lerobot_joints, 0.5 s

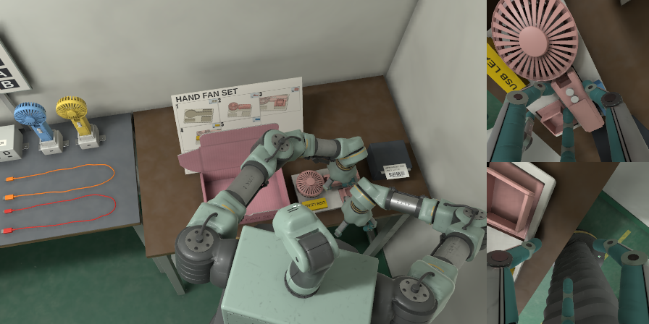R joints 62 34 -100 106 -146 87 27, 400 -149 820, -1 0 -100, -90 -44 1, 89, tips 0 -54 147, 44 26 146, -45 26 146. L joints 74 -9 -114 53 -115 75 73, 528 -76 841, 5 3 -100, 90 44 6, 48, tips 0 35 154, 26 -16 147, -27 -15 147. Torso joints 487. Base. Camera -211 51 2299, 44 12 -89, 25 -97 0
{"right_j1.pos": 61.7, "right_j2.pos": 34.1, "right_j3.pos": -100.2, "right_j4.pos": 105.6, "right_j5.pos": -146.2, "right_j6.pos": 86.8, "right_j7.pos": 26.9, "right_grip.pos": 62, "right_thumb_x.pos": 0.0, "right_thumb_y.pos": -53.7, "right_thumb_z.pos": 147.0, "right_index_x.pos": 44.5, "right_index_y.pos": 25.8, "right_index_z.pos": 146.2, "right_middle_x.pos": -45.0, "right_middle_y.pos": 26.1, "right_middle_z.pos": 146.5, "left_j1.pos": 74.4, "left_j2.pos": -8.9, "left_j3.pos": -114.5, "left_j4.pos": 53.4, "left_j5.pos": -114.9, "left_j6.pos": 74.8, "left_j7.pos": 72.6, "left_grip.pos": 34, "left_thumb_x.pos": 0.0, "left_thumb_y.pos": 34.6, "left_thumb_z.pos": 154.1, "left_index_x.pos": 26.1, "left_index_y.pos": -15.7, "left_index_z.pos": 147.0, "left_middle_x.pos": -26.7, "left_middle_y.pos": -14.9, "left_middle_z.pos": 147.1, "t1.pos": 487.2, "forward.pos": 0.0, "left.pos": 0.0, "turn_left.pos": 0.0}

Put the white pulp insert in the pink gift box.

{"right_j1.pos": 62.1, "right_j2.pos": 34.0, "right_j3.pos": -100.0, "right_j4.pos": 105.8, "right_j5.pos": -146.1, "right_j6.pos": 87.0, "right_j7.pos": 26.9, "right_grip.pos": 68, "right_thumb_x.pos": 0.0, "right_thumb_y.pos": -63.8, "right_thumb_z.pos": 145.9, "right_index_x.pos": 44.8, "right_index_y.pos": 26.1, "right_index_z.pos": 146.3, "right_middle_x.pos": -45.3, "right_middle_y.pos": 26.2, "right_middle_z.pos": 146.5, "left_j1.pos": 74.9, "left_j2.pos": -8.8, "left_j3.pos": -114.1, "left_j4.pos": 54.5, "left_j5.pos": -114.4, "left_j6.pos": 75.3, "left_j7.pos": 72.8, "left_grip.pos": 23, "left_thumb_x.pos": 0.0, "left_thumb_y.pos": 7.7, "left_thumb_z.pos": 146.8, "left_index_x.pos": 25.1, "left_index_y.pos": -4.1, "left_index_z.pos": 145.2, "left_middle_x.pos": -25.6, "left_middle_y.pos": -3.5, "left_middle_z.pos": 144.7, "t1.pos": 487.3, "forward.pos": 0.0, "left.pos": 0.0, "turn_left.pos": 0.0}
